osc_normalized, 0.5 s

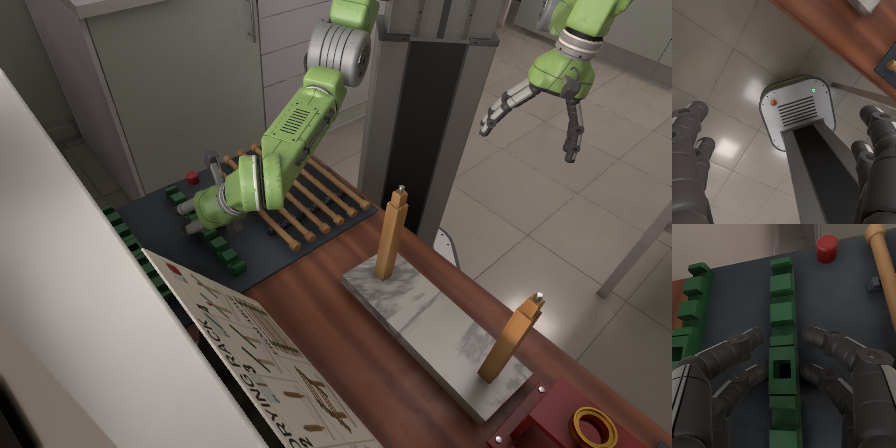R 350 -485 37, -41 -55 -73, -64 74 -20, 30, tips 19 -23 146, 18 23 146, -18 23 146, -18 -23 147. L 301 95 214, 7 -12 -99, -30 -95 10, 126, tips 18 74 147, 18 -74 147, -18 -74 147, -18 74 147. Base. Camera 947 -265 652, -69 4 -72, 0 100 5

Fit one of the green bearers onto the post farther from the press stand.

[-0.001, 0.000, 0.005, -0.011, 0.004, 0.001, 1.00, 0.000, 0.089, -0.032, 0.000, -0.126, -0.051, 0.000, -0.127, -0.051, 0.000, 0.127, -0.055, 0.000, 0.000, 0.000, 0.000, 0.000, 0.000, -1.00, 0.000, 0.000, 0.000, 0.000, 0.000, 0.000, 0.000, 0.000, 0.000, 0.000, 0.000, 0.000, 0.000, 0.000, 0.000]
